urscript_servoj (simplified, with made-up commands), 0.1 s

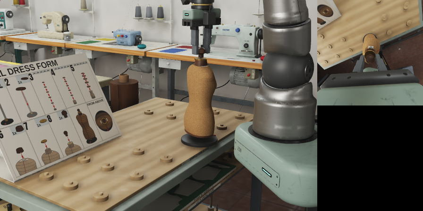R joints 146 -13 66 126 14 59 162, 140 -319 301, 0 -1 -100, -94 -34 0, 33. Torso joints 571. Base. Camera 580 881 492, -24 -93 -27, -97 25 -1
servoj([2.5447, -0.2254, 1.1464, 2.2076, 0.2399, 1.0354, 2.8302])
rq_move(178)
set_torso([0.571])
set_base([0.000, 0.000, 0.0000])

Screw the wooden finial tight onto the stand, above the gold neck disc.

servoj([2.5390, -0.2225, 1.1423, 2.2077, 0.2367, 1.0346, 2.8161])
rq_move(164)
set_base([0.000, 0.000, 0.0002])
